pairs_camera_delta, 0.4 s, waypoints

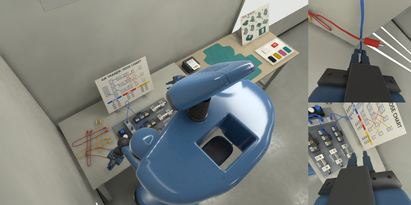R 102 -116 1546, -64 15 75, -21 -98 2, 22. L -288 425 1463, -45 78 44, 83 54 -12, 11. Base. Camera 1586, 4 -53 -85

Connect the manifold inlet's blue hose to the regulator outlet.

R: position x=+0 y=+0 z=+1 | L: position x=+38 y=-30 z=-25 rotation rx=+16.5 ry=+6.6 rz=-2.8 grip=-11
